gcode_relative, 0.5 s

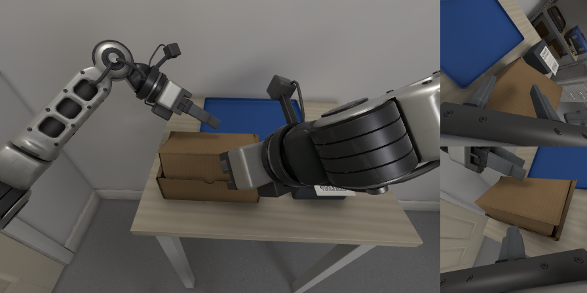R 339 -4 158, 45 49 -74, 52 -82 -23, 0. L 486 46 141, 6 -76 -65, -79 -44 44, 64. Base. Head 2 46. Camera 120 3 435, 69 3 -72, 4 -100 0

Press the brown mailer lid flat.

T1 G91 G1 X14.5 Y-49.5 Z33.1 A17.8 B9.1 C-3.1 S0.0
T2 G91 G1 X-21.7 Y2.4 Z17.1 A2.7 B-17.0 C-10.2 S64.1
